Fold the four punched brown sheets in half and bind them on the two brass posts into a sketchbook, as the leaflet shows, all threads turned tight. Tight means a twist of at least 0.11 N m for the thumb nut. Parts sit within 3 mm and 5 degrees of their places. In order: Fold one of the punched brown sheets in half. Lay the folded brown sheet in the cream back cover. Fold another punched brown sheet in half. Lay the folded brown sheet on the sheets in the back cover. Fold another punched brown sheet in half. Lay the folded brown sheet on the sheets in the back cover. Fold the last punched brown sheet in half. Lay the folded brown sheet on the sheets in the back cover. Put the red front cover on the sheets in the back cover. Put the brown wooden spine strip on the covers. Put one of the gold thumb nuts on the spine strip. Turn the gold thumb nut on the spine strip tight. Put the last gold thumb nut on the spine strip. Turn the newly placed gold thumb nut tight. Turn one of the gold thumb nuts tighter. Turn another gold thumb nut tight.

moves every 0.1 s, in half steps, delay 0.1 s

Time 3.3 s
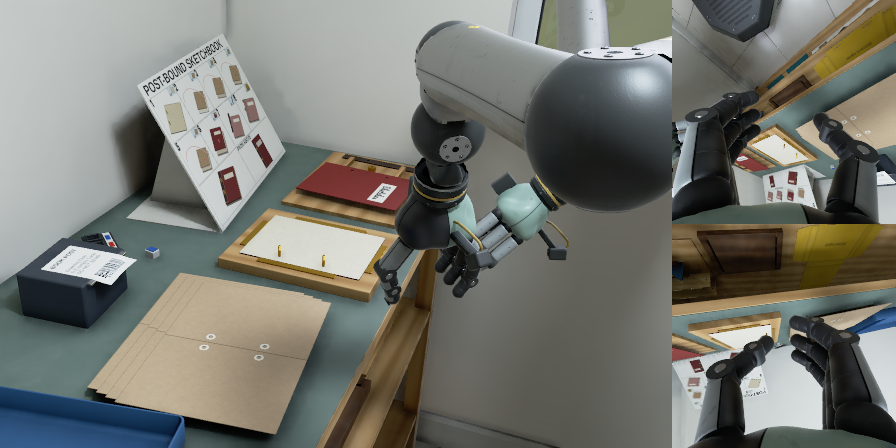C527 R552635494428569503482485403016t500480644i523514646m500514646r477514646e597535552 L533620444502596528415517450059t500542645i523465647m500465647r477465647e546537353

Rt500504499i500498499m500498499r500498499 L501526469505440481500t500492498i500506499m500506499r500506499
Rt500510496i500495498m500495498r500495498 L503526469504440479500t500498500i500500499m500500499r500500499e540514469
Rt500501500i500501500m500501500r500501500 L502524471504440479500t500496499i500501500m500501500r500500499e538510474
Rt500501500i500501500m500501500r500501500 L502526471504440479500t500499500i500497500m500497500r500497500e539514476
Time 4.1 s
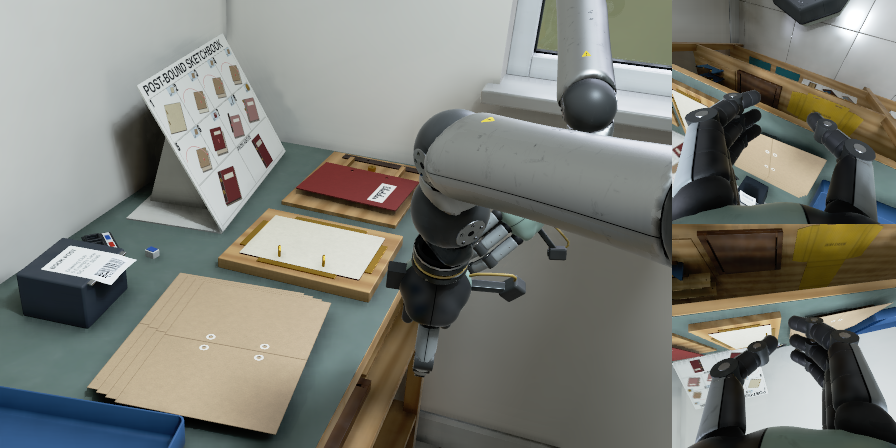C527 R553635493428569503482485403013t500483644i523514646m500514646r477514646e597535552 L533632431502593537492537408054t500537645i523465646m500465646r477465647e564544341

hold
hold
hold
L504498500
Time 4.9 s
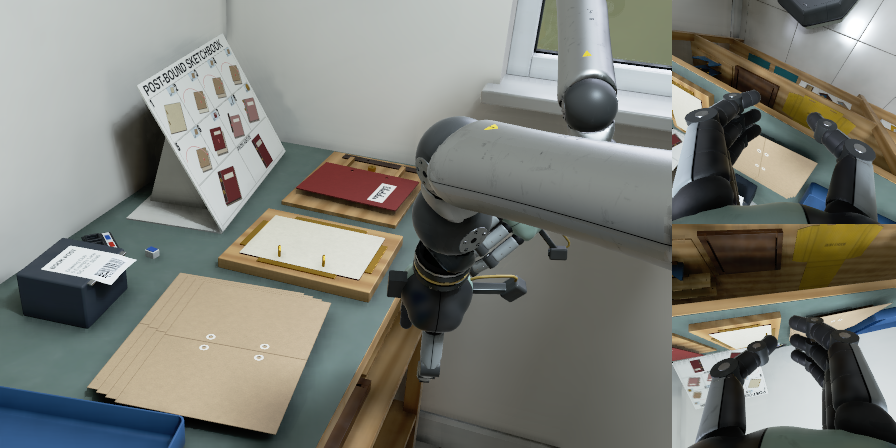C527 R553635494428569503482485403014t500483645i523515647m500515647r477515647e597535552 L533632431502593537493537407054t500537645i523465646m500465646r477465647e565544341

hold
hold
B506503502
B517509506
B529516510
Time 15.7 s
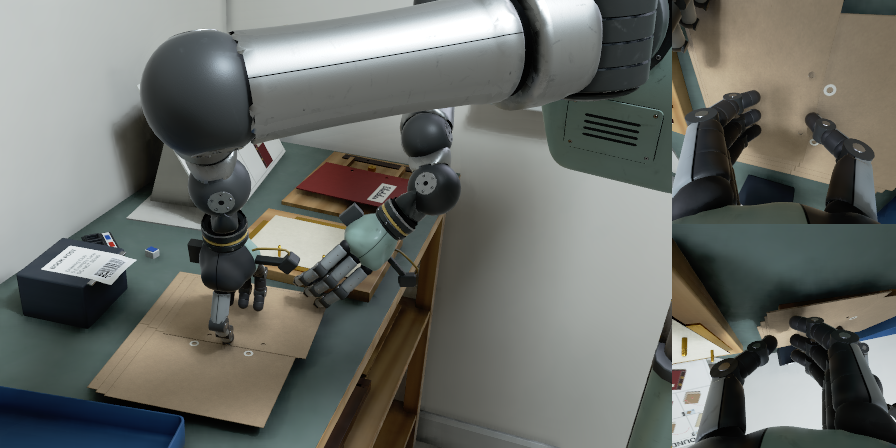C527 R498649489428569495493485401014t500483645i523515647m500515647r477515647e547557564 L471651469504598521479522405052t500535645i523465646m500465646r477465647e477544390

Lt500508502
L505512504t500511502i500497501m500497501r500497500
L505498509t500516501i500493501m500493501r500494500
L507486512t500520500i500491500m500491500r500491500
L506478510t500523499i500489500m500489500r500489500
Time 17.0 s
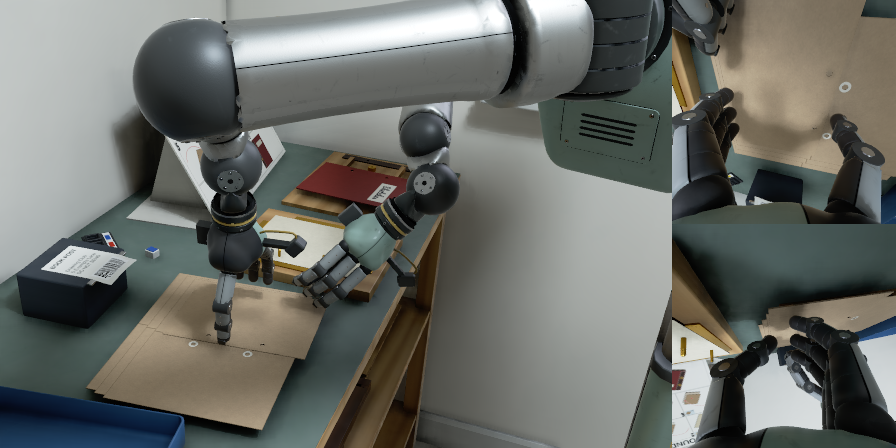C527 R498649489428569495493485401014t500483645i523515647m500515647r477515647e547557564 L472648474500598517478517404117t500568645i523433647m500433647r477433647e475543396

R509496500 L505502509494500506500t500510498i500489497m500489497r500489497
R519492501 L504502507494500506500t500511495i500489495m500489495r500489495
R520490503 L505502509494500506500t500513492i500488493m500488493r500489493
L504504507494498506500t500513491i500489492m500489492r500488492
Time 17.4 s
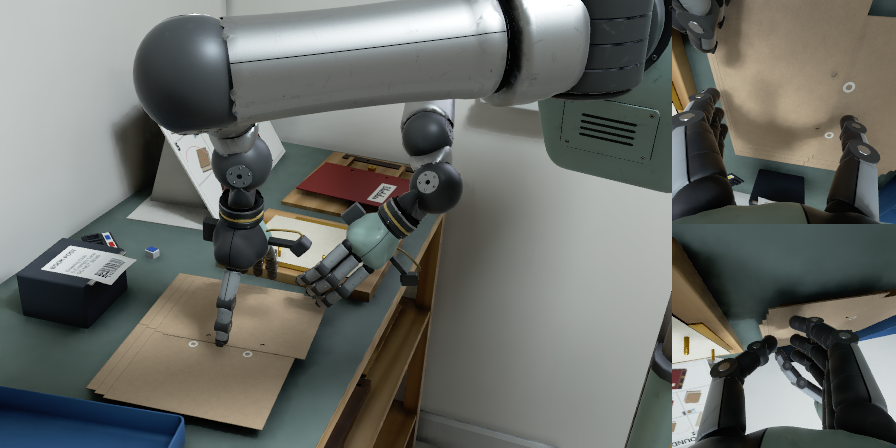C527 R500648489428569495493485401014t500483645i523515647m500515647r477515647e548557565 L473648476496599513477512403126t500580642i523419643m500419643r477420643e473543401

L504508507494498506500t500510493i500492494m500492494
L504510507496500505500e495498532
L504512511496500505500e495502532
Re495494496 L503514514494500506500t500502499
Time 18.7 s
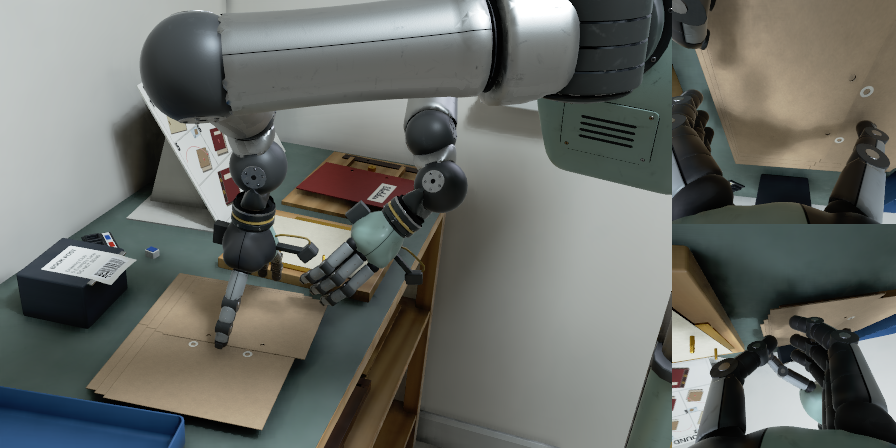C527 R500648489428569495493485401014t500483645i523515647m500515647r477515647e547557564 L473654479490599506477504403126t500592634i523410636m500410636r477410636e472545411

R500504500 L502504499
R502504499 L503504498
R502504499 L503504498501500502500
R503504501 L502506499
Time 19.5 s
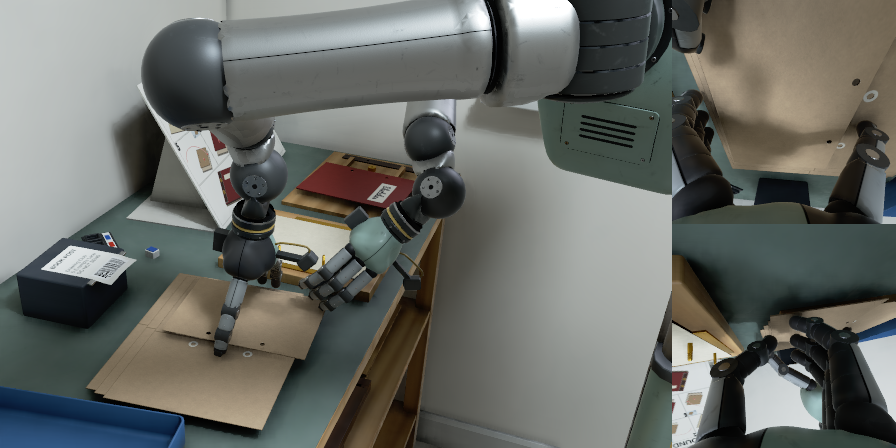C527 R500650489428569495493485401014t500483645i523515647m500515647r477515647e546557563 L473656479490599506477504403126t500593634i523410636m500410636r477410636e472547411

hold
hold
L503492501t500497502i500501501m500501501r500502501
L503486501t500493505i500505504m500505504r500505504
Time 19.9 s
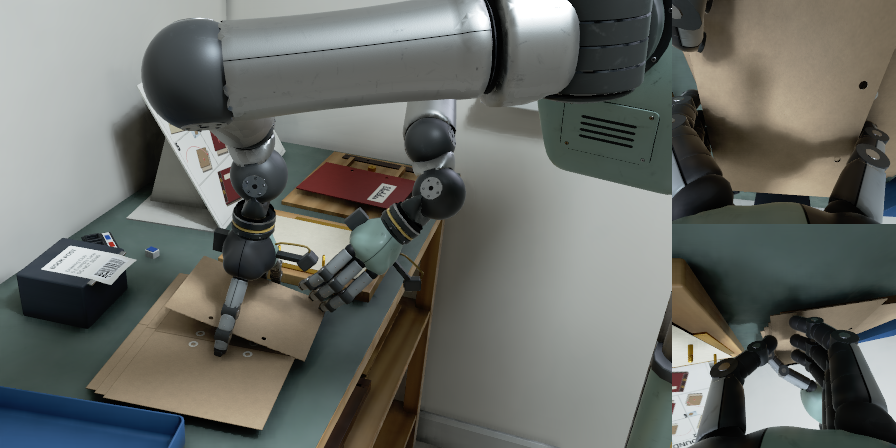C527 R500651489428569495493485401014t500483645i523515647m500515647r477515647e546557563 L473655479490599506477504403126t500592634i523410636m500410636r477410636e472546411

L502482499t500490507i500508506m500508506r500508506
L502482499t500489508i500510507m500510507r500511507
L503486501t500498502i500502501m500502501r500501501
Ri500501499 L503492501t500493503i500504502m500504502r500504502
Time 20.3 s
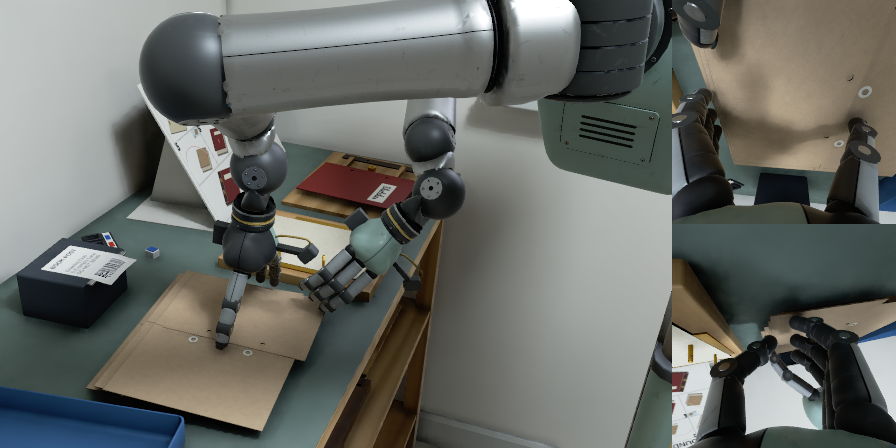C527 R500651489428569495493485401014t500483645i523515647m500515647r477515647e546557563 L473652478490599506477504403126t500584641i523418642m500418642r477419642e472545410

Li500503502m500503502
R506498499 L503496501t500496502i500504503m500504503r500505503
R529494495 L503486501t500502500i500499500m500499500r500499500
R556488494 L504474507498502497500t500498501i500501500m500501500r500501500
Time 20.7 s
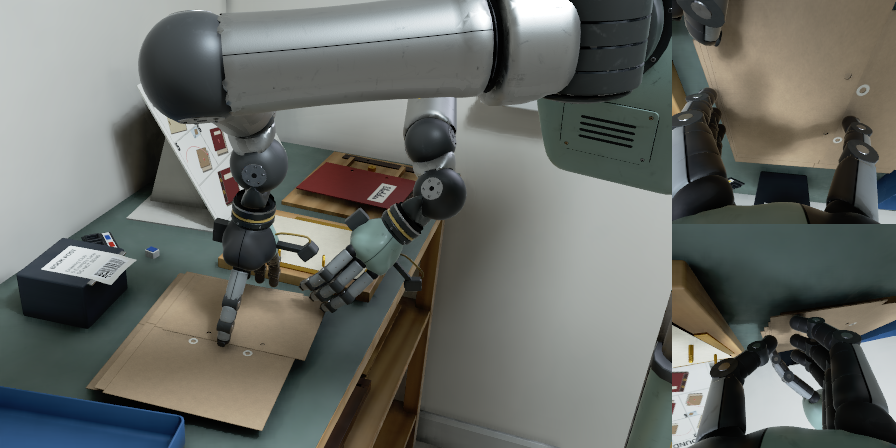C527 R502650489428569495493485401014t500483645i523516646m500515647r477515647e547558563 L473651478490599506477504403126t500580642i523421644m500421644r477421644e472544409

R573486496i500500501 L508460527495506487500t500499500i500502501m500502501r500502501
R577484498 L513452552493512479500t500497501i500504502m500504502r500502501
R559474499 L521466578495510482500t500496502i500504502m500504502r500503501e498484586
R531464499i500499500 L528486595496506489500t500501500i500501500m500501500r500501500e504494605
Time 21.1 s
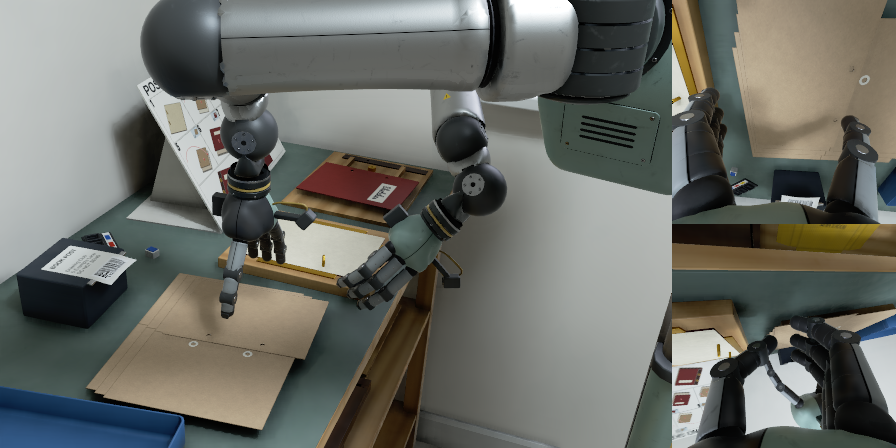C527 R517646488428569495493485401014t500483645i523516647m500515647r477515647e550561566 L476643489502600503471503404126t500578643i523423645m500423645r477423644e471540420

R513474499 L532496606496504493500t500499500i500501500m500501500
L532500606497504495500t500501499i500499499m500499499r500499500
L532500602499504494500i500499500m500499500
L532500602500502496500
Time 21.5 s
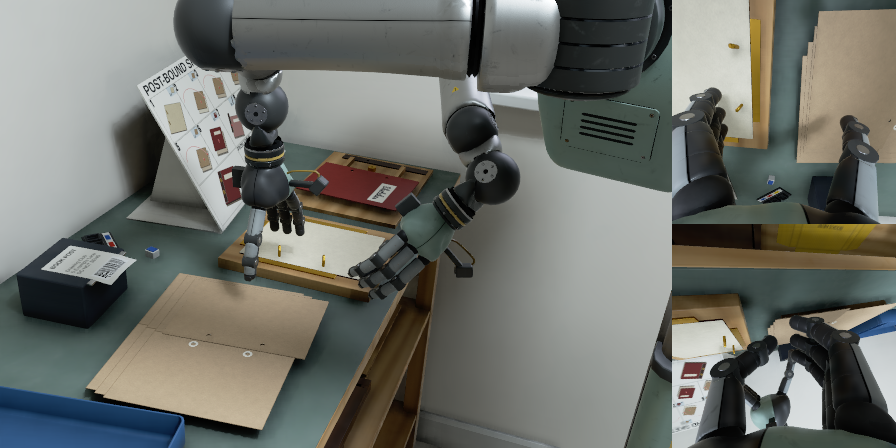C527 R518643488428569495493485401014t500483645i523515647m500515647r477515647e553564569 L482643512507600500468503405126t500578643i523424645m500424645r477423644e475542444

L533500603500502496500t500501500
L532500606500504496500
L531500604500504496500e566504610
L532504602
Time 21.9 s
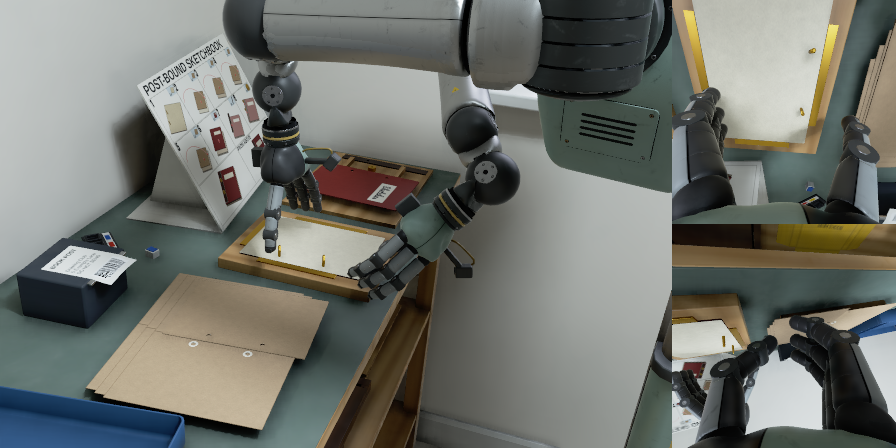C527 R518643488428569495493486401014t500483645i523515647m500515647r477515647e553564569 L489644535512599499466503406126t500579643i523423645m500423645r477423645e487544468

L526506587500500500500
L520508569500500500500
L513504539
L503500510
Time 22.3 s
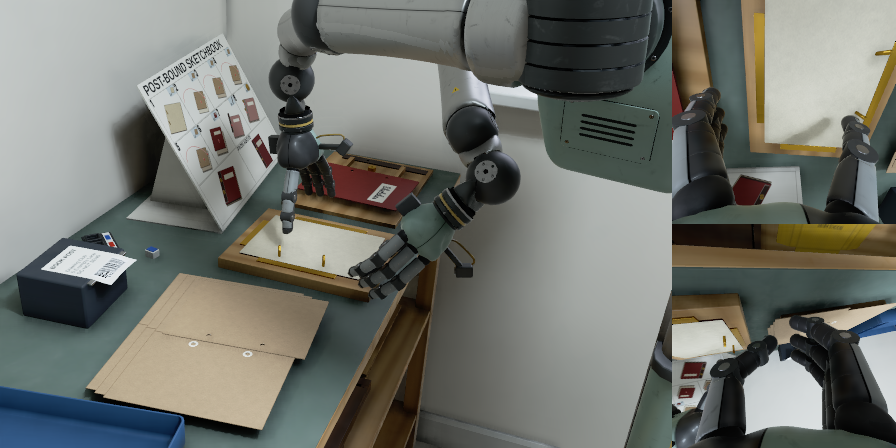C527 R518643488428569495493485401014t500483645i523515647m500515647r477515647e554565569 L494645551513599498466503406126t500579643i523423645m500423645r477423645e503547484

hold
hold
hold
hold
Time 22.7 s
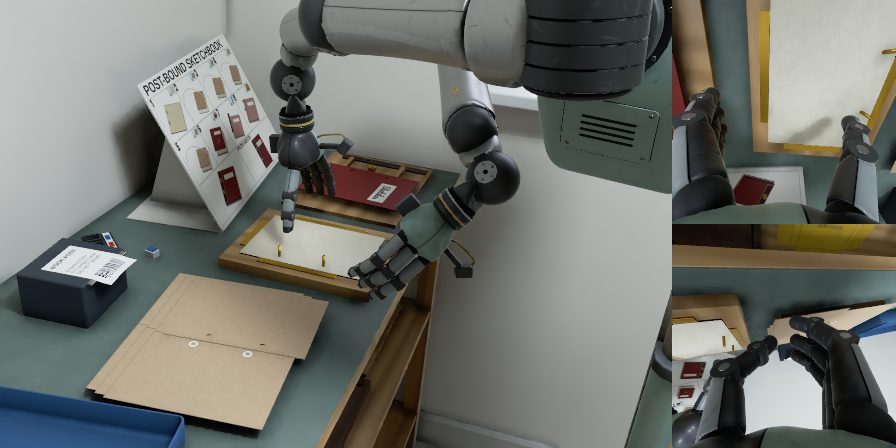C527 R518643488428569495493485401014t500483645i523515647m500515647r477515647e554564569 L493645550512599499466503406126t500579643i523423645m500423645r477423645e503547484

L503498496
R503498496 L503498494
hold
hold
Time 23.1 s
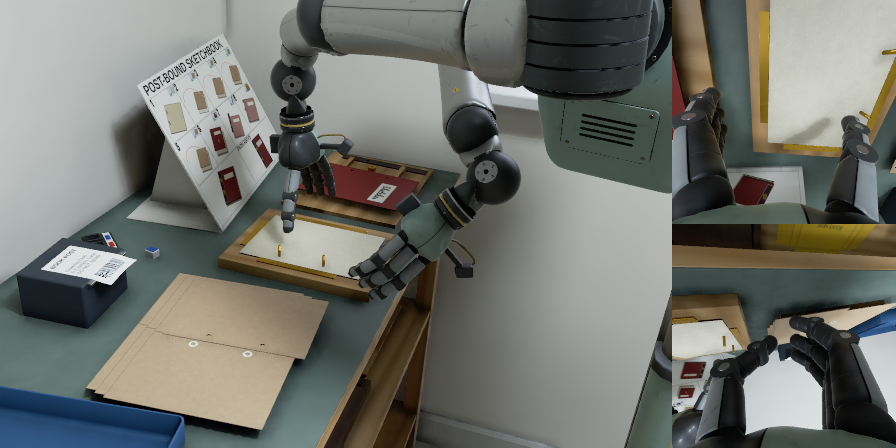C527 R518643488428569495493485401014t500483645i523515647m500515647r477515647e554565569 L493645550512599499466503406126t500579643i523423645m500423645r477423645e502547484

R501498497
hold
L496500477501500502500t500503498i500497498m500497498r500497498
L488504442502498503500t500507496i500493496m500493496r500494496
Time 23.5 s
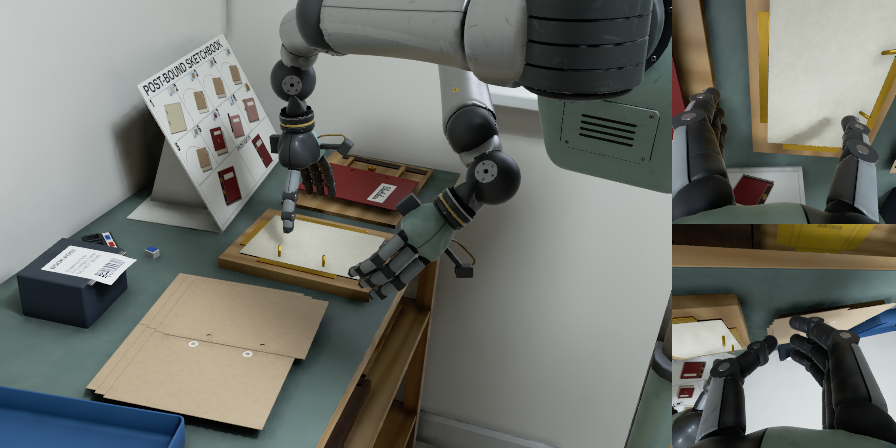C527 R518643488428569495493485401014t500483645i523515647m500515647r477515647e554565570 L493645550512599499466503406126t500579643i523423645m500423645r477423645e502547484

L479504418504496507500t500510494i500490494m500490494r500491494
L477504410504494507500t500511492i500489492m500489492r500489493
L479504409502494508500e441494416
L480504408502496508500e450492418
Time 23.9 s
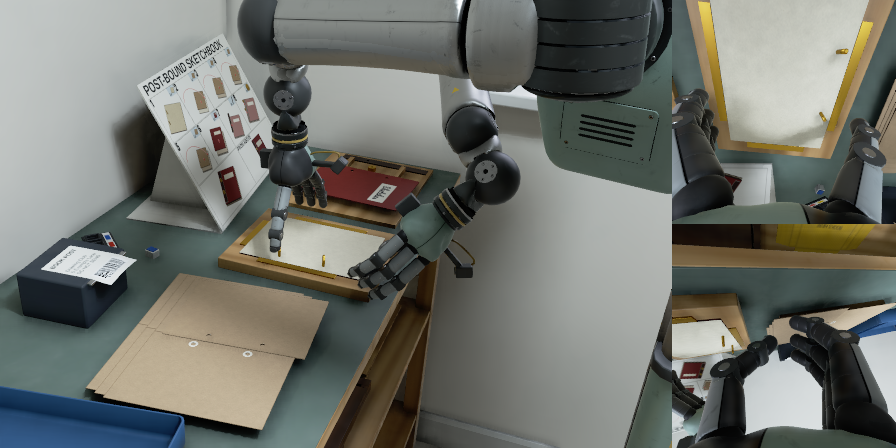C527 R518643487428569495493485401014t500483645i523515647m500515647r477515647e554565570 L488647533507600501469504405126t500588637i523412638m500412638r477413638e487547466

L479502409502496508500t500503498
L475502402502496508500
L475500402501496506500
L474498400501494506500
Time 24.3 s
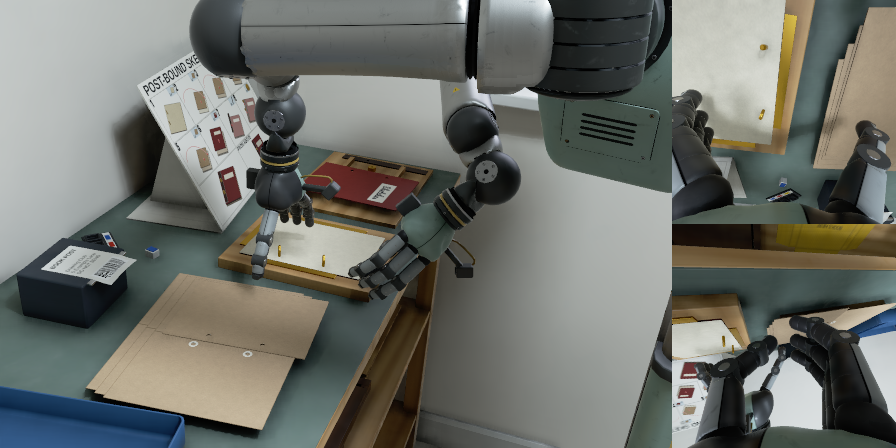C527 R518643488428569495493485401014t500483645i523515647m500515647r477515647e554565569 L483647512500600504472504404126t500592634i523409636m500409636r477410636e476545446

R491502500 L473498403502494508500e480488408
R471508502 L476498404502496508500e487488411
R455510505 L477500405502496508500e493494410
R449512503 L475504411501496506500e498494410
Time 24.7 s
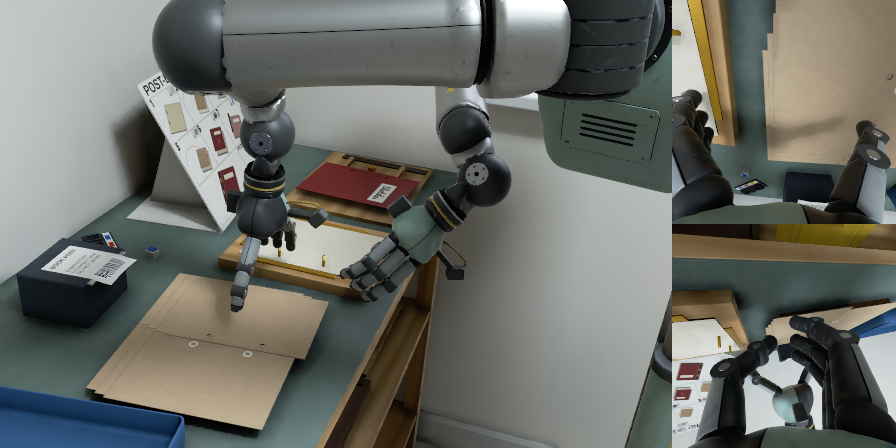C527 R512645488428569495493485401014t500483645i523515647m500515647r477515647e552563568 L476648488493600506476504403126t500592634i523409636m500409636r477410636e472543419

R449514503 L481512426501496506500
R450512505 L492526461
R460508506 L499528487
R482504505 L500514500
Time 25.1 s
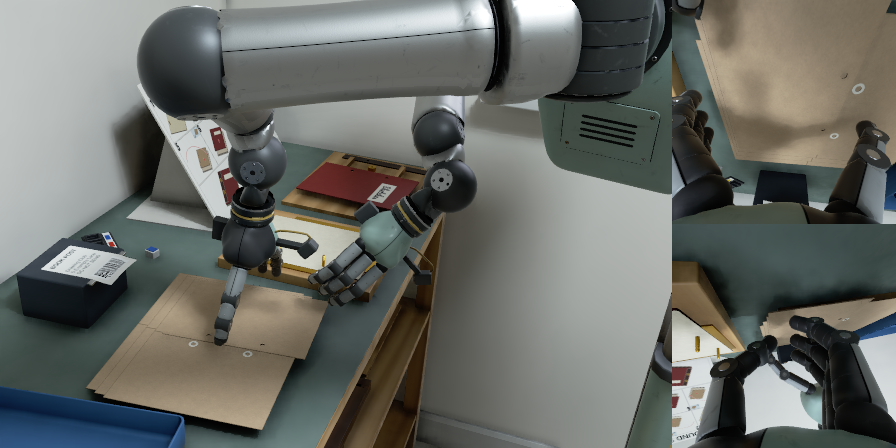C527 R502647488428569495493486401014t500483645i523515647m500515647r477515647e550561567 L473652478491599507478504403126t500592634i523409636m500409636r477410636e472544409

Re492488493 L504502503
hold
hold
R502498499
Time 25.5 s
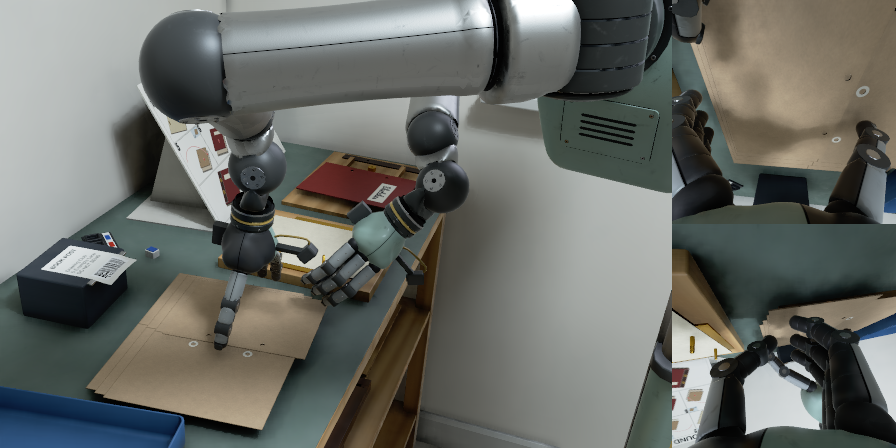C527 R501648489428569495493485401014t500483645i523515647m500515647r477515647e549559565 L473653478491599506478504403126t500592634i523409636m500409636r477410636e472545410

hold
hold
R504500503 L502498503
L502498503
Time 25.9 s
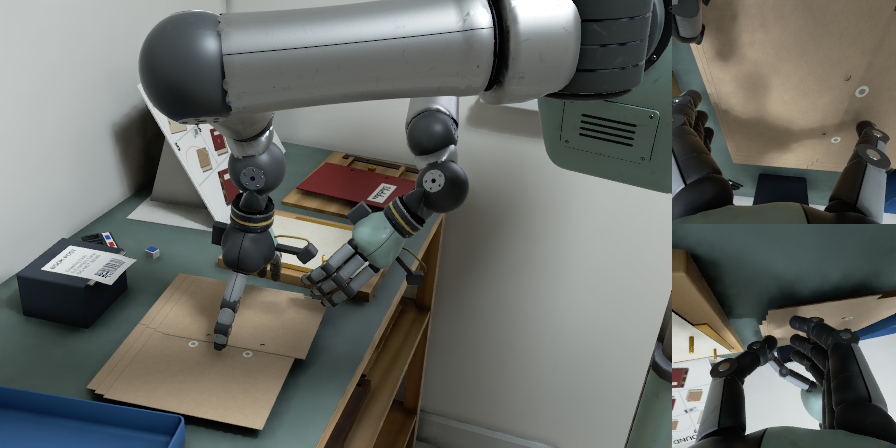C527 R501648489428569495493485401014t500483645i523515647m500515647r477515647e549559565 L473653478491599506478504403126t500592634i523409636m500409636r477410636e472545410

R503498501
L503498501
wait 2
R501500502 L503500501
R499504503 L503504501
R498506501 L503506501
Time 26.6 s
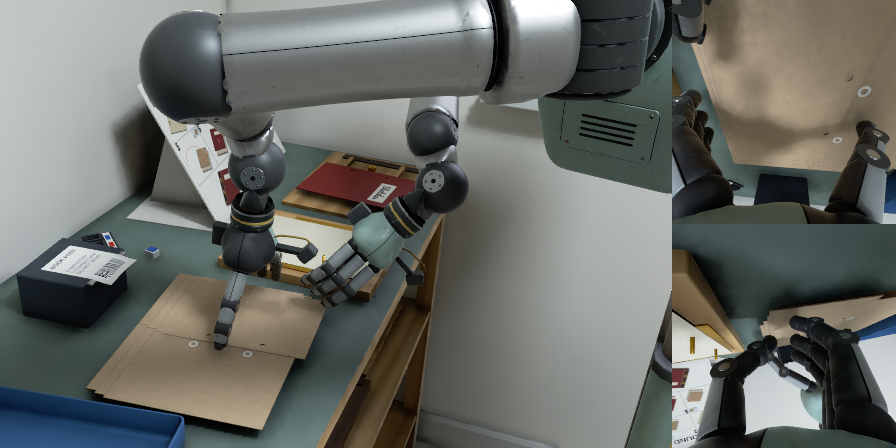C527 R500648489428569495493485401014t500483645i523515647m500515647r477515647e548558565 L473653479491599506478504403126t500592634i523409636m500409636r477410636e472545410

R498506501 L503506501
R501506502 L503504501
R503504501 L503504501
R503502501 L505504502501500502500
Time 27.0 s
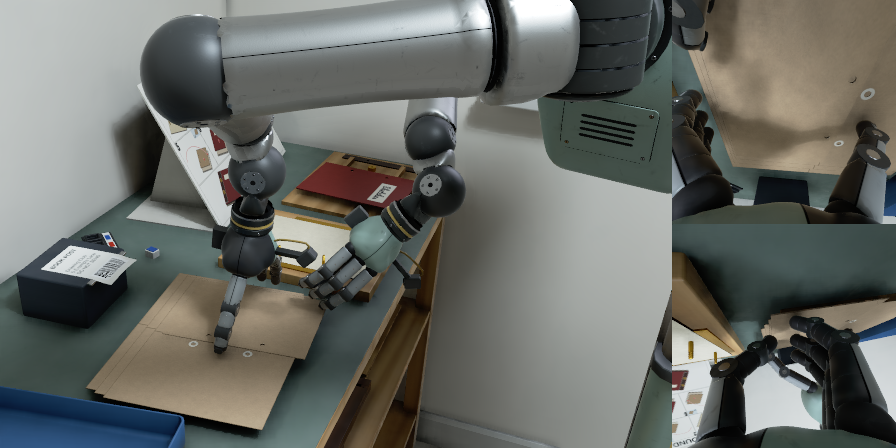C527 R500650489428569495493486401014t500483645i523515647m500515647r477515647e548558564 L473655479491599506478504403126t500592634i523409636m500409636r477410636e472546411

R503502501 L505504502
L503504501
hold
hold
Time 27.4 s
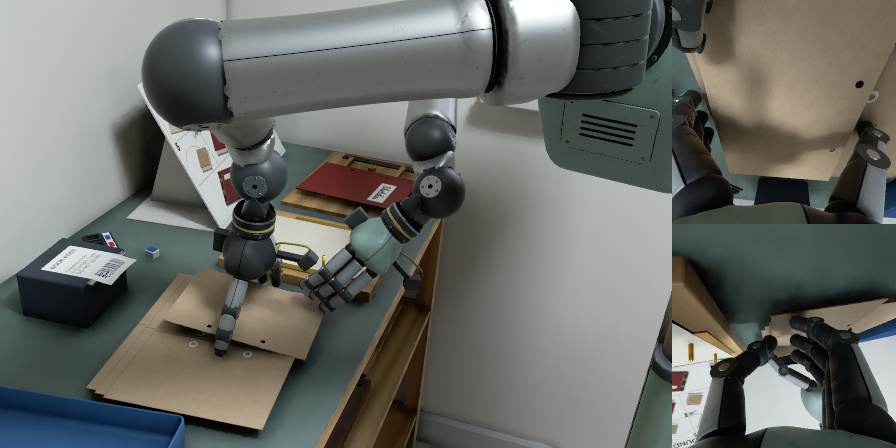C527 R500650489428569495493485401014t500483645i523515647m500515647r477515647e548558564 L473656479490599506478504403126t500592634i523409636m500409636r477410636e472547411

L503498501
hold
hold
hold
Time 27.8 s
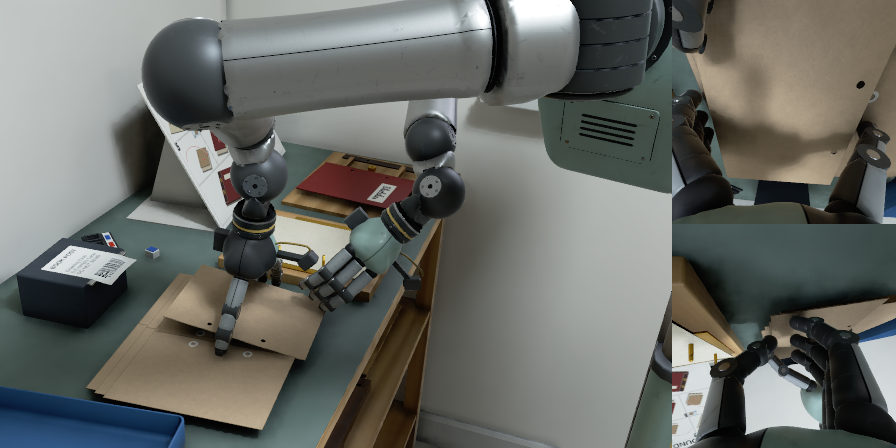C527 R500650489428569495493485401014t500483645i523515647m500515647r477515647e548558564 L473656479490599506478504403126t500592634i523409636m500409636r477410636e472547411

R503500501
hold
Lt500499501
hold
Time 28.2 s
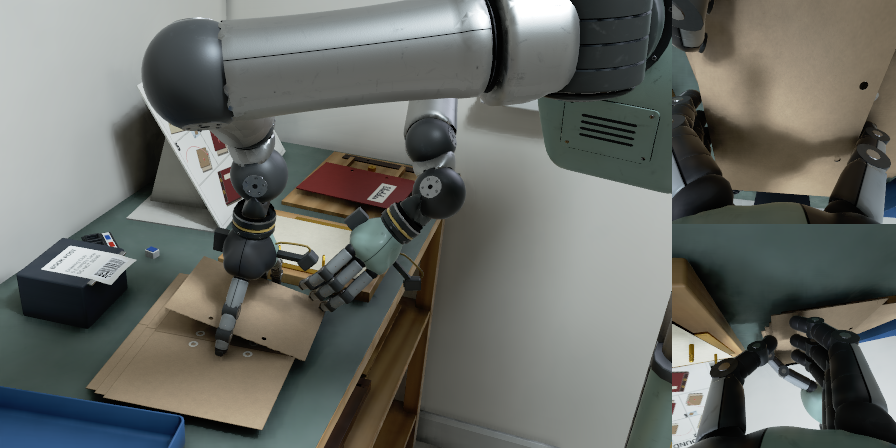C527 R500651489428569495493485401014t500483645i523515647m500515647r477515647e548558564 L473656479490599506478504403126t500592634i523409636m500409636r477410636e472547411

hold
L502496499t500496503i500503502m500503502r500504503
L503492501t500493505i500506505m500506505r500508505
L503490501t500490507i500509507m500509507r500511507
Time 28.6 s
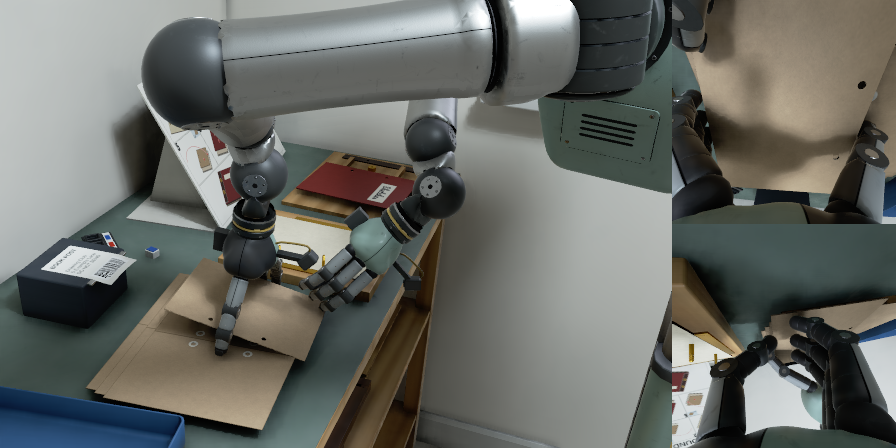C527 R500651489428569495493485401014t500483645i523515647m500515647r477515647e548558564 L473655479490599506478504403126t500590636i523412637m500412637r477413638e472546411

L503488501t500488507i500511507m500511507r500507504
Lt500499500i500506503m500506503r500499499
L503494501t500498501i500501500m500501500r500501500
Lt500495503i500501501m500502501r500503502
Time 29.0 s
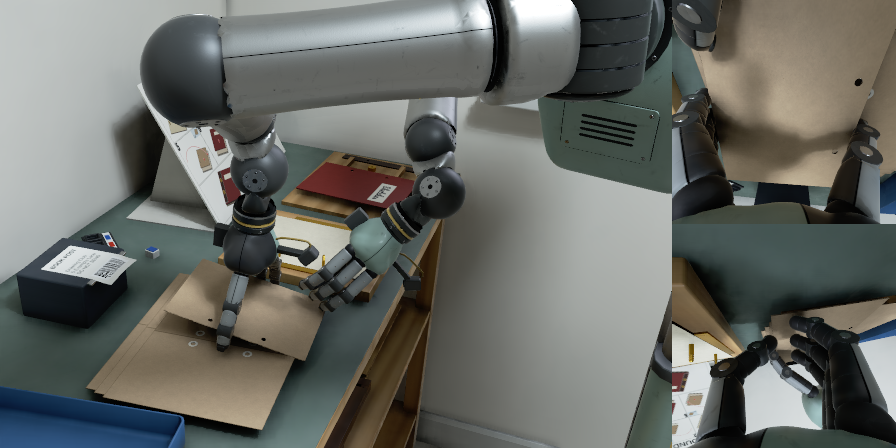C527 R500651489428569495493485401014t500483645i523515647m500515647r477515647e548558564 L473654479490599507478504403126t500587638i523418642m500418642r477417641e472546410

Lt500492504i500502501r500503502
hold
Lt500494503m500503501
R506498499 L502496499m500504502
R529494495 L502492499i500503502r500503502
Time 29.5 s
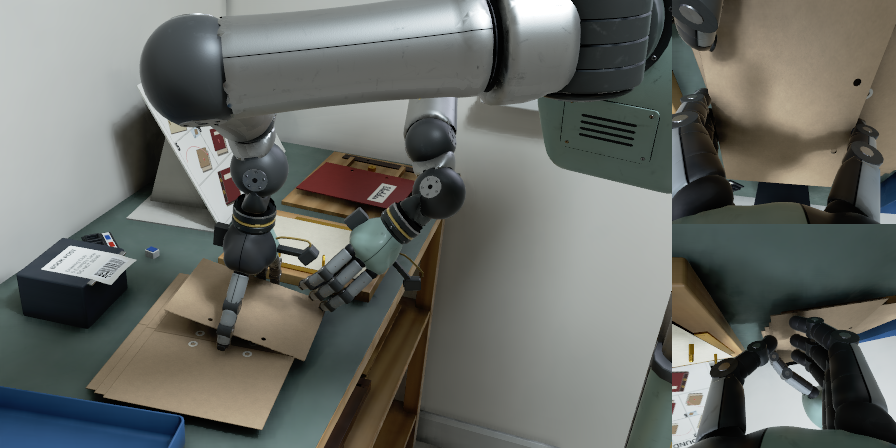C527 R500651489428569495493485401014t500483645i523515647m500515647r477515647e548558564 L473654479490599507478504403126t500584639i523418642m500417641r477417641e472545410

R554488490 L502482503499502498500
R570486482 L505462513498506492500
R571482472 L508448527495510487500
R548472464499500503500 L515456551494510485500e496478558
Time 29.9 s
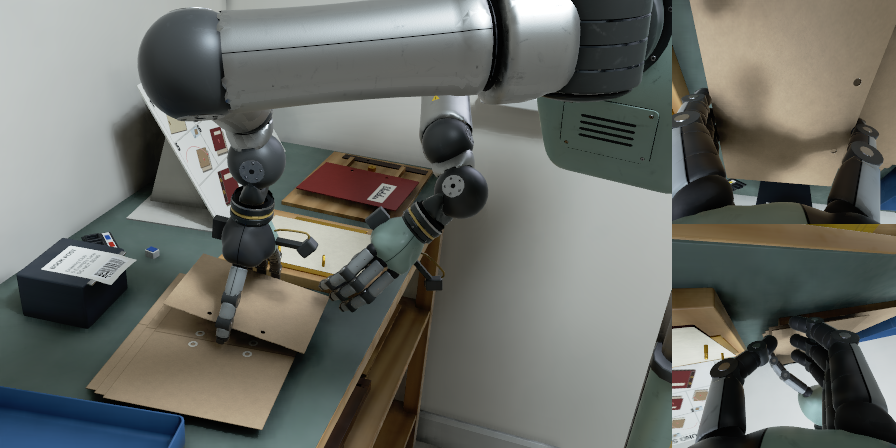C527 R512648486428569495493485401014t500483645i523515647m500515647r477515647e550564565 L473648480494600506475504403126t500584639i523418642m500417642r477417641e472542412

R523464464 L520470576495508487500e498486586
R509474479 L526486591497504490500e504498597
L528496595497504495500e511506597
L529498596500504496500e515508601
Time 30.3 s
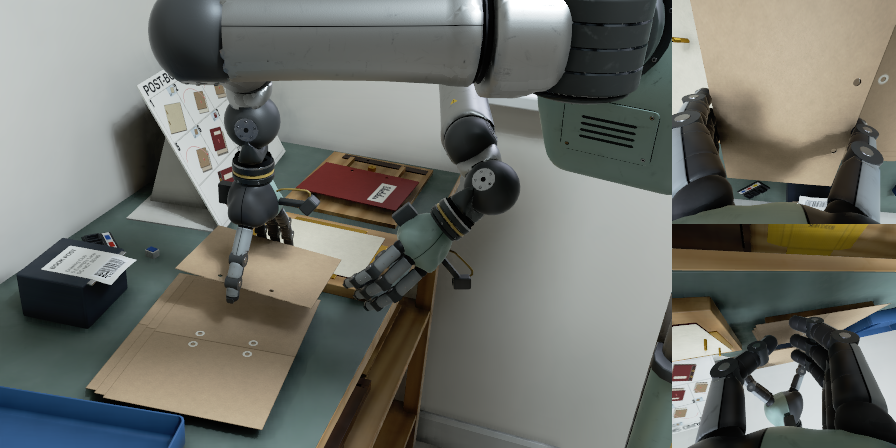C527 R517643480428569495493485401014t500483645i523515647m500515647r477515647e556574566 L478643497503600503470504405126t500584639i523418642m500418642r477417642e472541431

L529498596500502496500
L529500594500502496500
L528500592498504497500
L528500592498502497500
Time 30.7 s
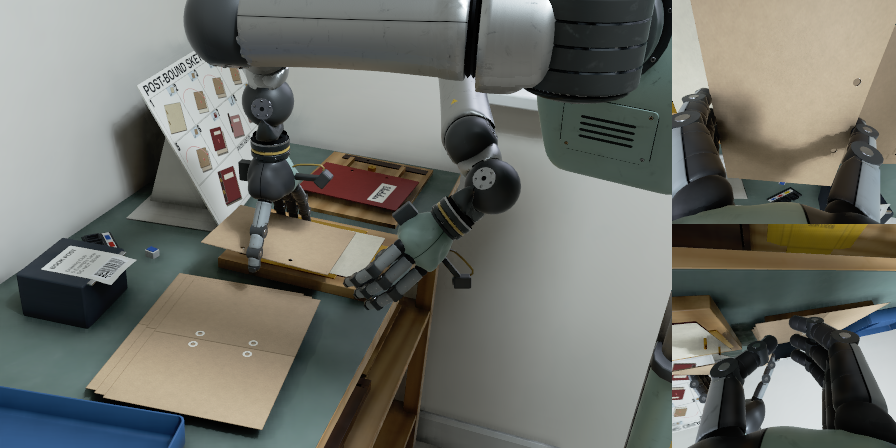C527 R516643480428569495493485401014t500483645i523515647m500515647r477515647e556574566 L484643518507600501468504405126t500584639i523418642m500418642r477417642e478543452

L529502596501502497500
L528502595501502497500
L527502590499502498500
L526506579
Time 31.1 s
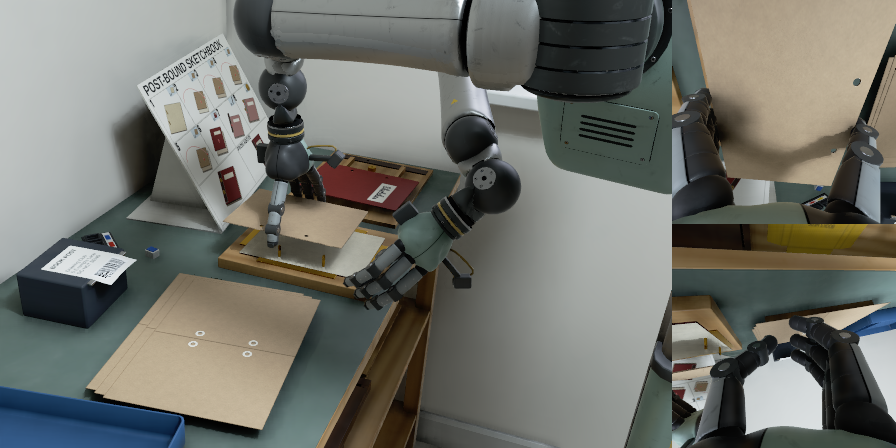C527 R517643480428569495493485401014t500483645i523515647m500515647r477515647e556574566 L490644539510599500466504406126t500584639i523418642m500418642r477417642e492545473

L520508560
L510504534502500499500
L502500508
hold
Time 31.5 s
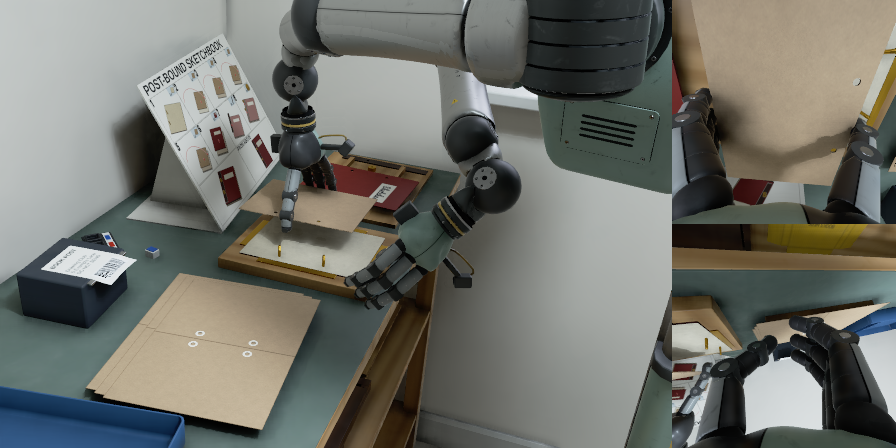C527 R517643481428569495493485401014t500483645i523515647m500515647r477515647e556574566 L493645551511599500466503406126t500584639i523418642m500418642r477417642e502547483

L500498496501500502500
hold
hold
hold
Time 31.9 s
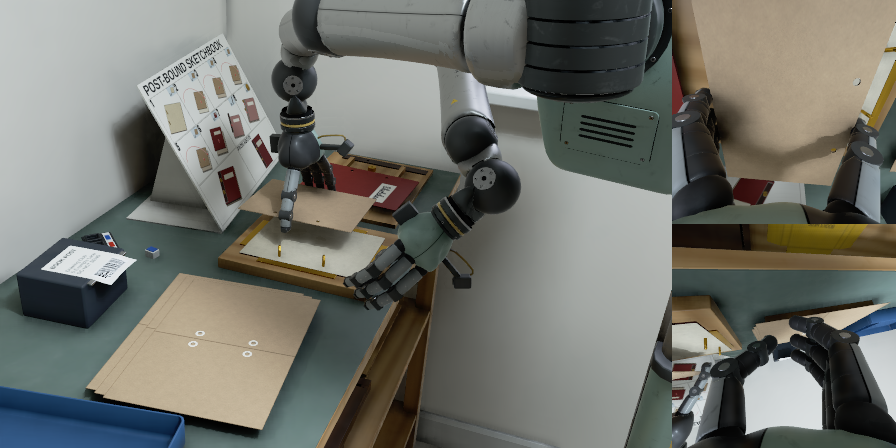C527 R517643480428569495493485401014t500483645i523515647m500515647r477515647e556574566 L493645550511599500466504406126t500584639i523418642m500418642r477417642e501547483

R501500497 L502498495
R502500495 L502498492
hold
R501498497
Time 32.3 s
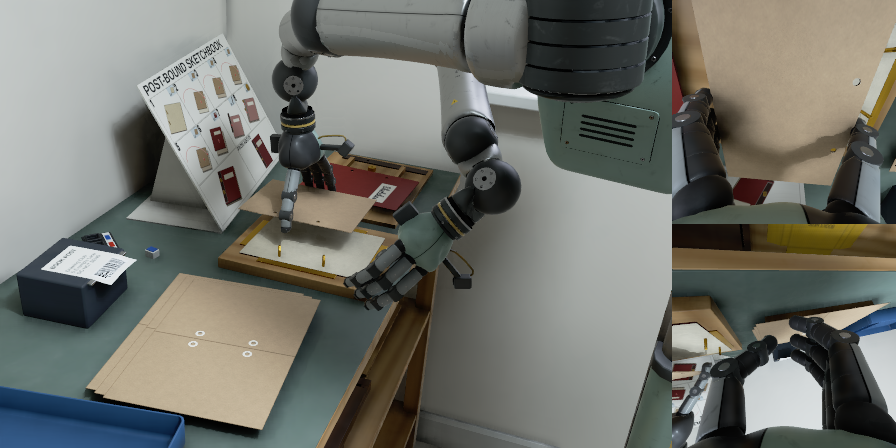C527 R517643480428569495493485401014t500483645i523515647m500515647r477515647e556574566 L493645550510599500466504406126t500584639i523418642m500418642r477417642e500547482

hold
hold
L505506476e480498481
L510514456502500499500
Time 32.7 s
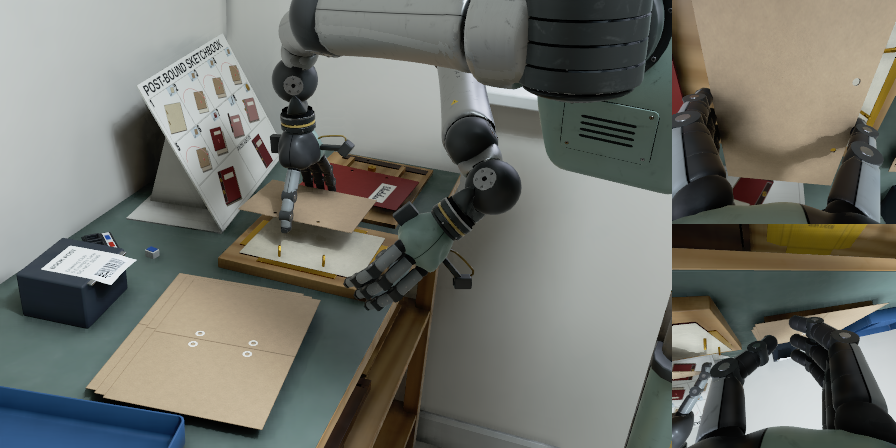C527 R517643480428569495493485401014t500483645i523515647m500515647r477515647e556574566 L493645550510599500466504406126t500584639i523418642m500418642r477417642e499547480

L511516446504500500500
L512516448
L509514458
L508510470
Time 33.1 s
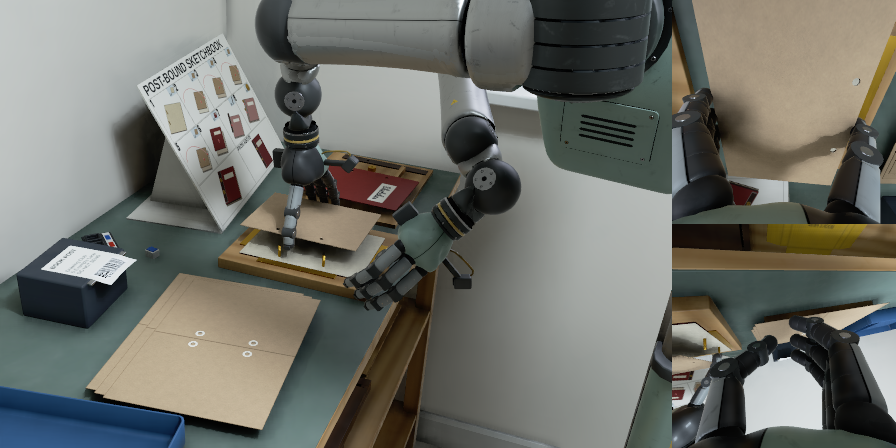C527 R516643480428569495493485401014t500483645i523515647m500515647r477515647e556574566 L495649539510599502466505406126t500584640i523418642m500418642r477417642e489549469

L506506478i500502500m500504502r500502500
L506504485
L504506491
L502508495
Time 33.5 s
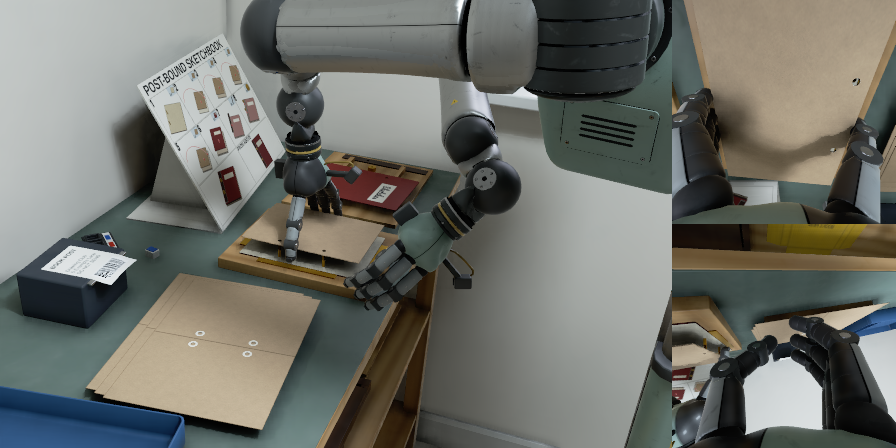C527 R517643480428569495493485401014t500483645i523515647m500515647r477515647e556574566 L496651535510599502466505406126t500584640i523418642m500418642r477418641e487550466

L501510497
L502508499
L502504499
hold
